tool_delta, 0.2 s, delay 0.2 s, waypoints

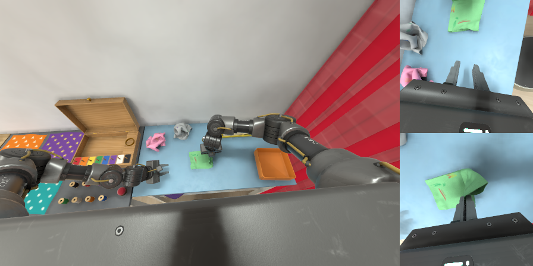R 59 736 332, 0 99 14, 99 -1 11, 3. L -193 751 242, 47 79 40, 7 42 -91, 30. Base. Head -5 57. Camera 838, 0 84 54, 100 0 0

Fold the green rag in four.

R499492502501500500498 L500499501501500501500 B500500500 E501500
